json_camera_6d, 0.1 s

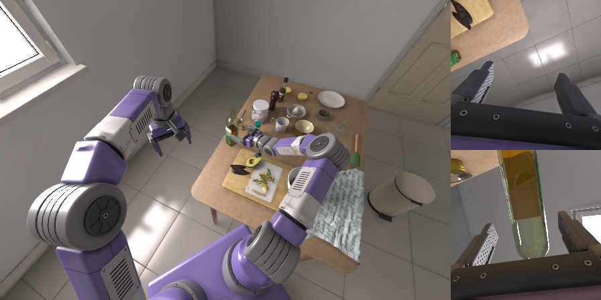R 78 -96 993, -63 -38 68, -74 55 -38, 94. L -177 -16 638, 0 58 82, -87 40 -28, 94. Camera 905, 0 -58 -82
{"right": {"position": [0.078, -0.096, 0.993], "rotation": [0.232, 0.746, 0.625, -0.743, 0.550, -0.381], "gripper": 0.094}, "left": {"position": [-0.177, -0.016, 0.638], "rotation": [0.493, 0.710, -0.503, -0.870, 0.403, -0.284], "gripper": 0.094}}

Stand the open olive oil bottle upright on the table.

{"right": {"position": [0.100, -0.082, 0.970], "rotation": [0.231, 0.745, 0.626, -0.741, 0.551, -0.383], "gripper": 0.094}, "left": {"position": [-0.177, -0.016, 0.638], "rotation": [0.493, 0.711, -0.502, -0.870, 0.402, -0.284], "gripper": 0.094}}
